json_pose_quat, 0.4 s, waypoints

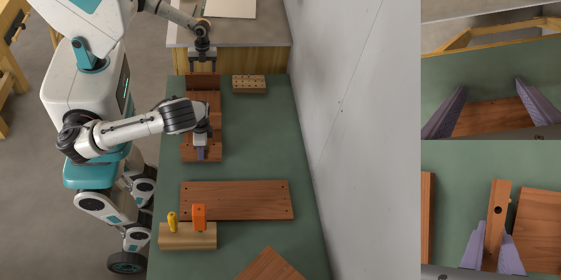R 385 -31 41, 0 0 -100, 1 100 0, 18. L 393 419 18, 0 -20 -98, 100 -1 0, 85. Base. Camera 420 -864 1180, 0 62 -78, 100 -1 -1
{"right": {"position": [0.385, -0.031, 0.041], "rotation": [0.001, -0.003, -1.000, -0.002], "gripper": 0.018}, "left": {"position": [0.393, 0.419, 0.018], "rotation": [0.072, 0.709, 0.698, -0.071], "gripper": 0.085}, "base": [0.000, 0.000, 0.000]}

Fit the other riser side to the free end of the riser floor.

{"right": {"position": [0.386, -0.028, 0.038], "rotation": [0.001, -0.008, -1.000, -0.002], "gripper": 0.000}, "left": {"position": [0.395, 0.415, 0.019], "rotation": [0.073, 0.707, 0.700, -0.070]}}
